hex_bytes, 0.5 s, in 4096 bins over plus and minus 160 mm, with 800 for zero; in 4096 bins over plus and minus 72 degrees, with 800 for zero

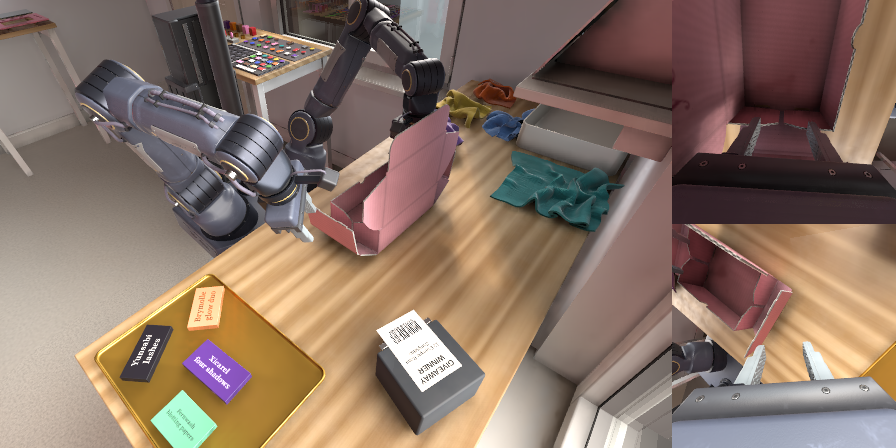R -67 459 496, 25 91 33, -7 35 -93, 50. L 171 525 758, 0 100 0, -72 0 70, 63. Base. Camera 606, -2 68 73, 100 3 0

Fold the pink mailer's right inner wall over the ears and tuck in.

606A7FAD187D884BA88C68008008008008008006ED800800800
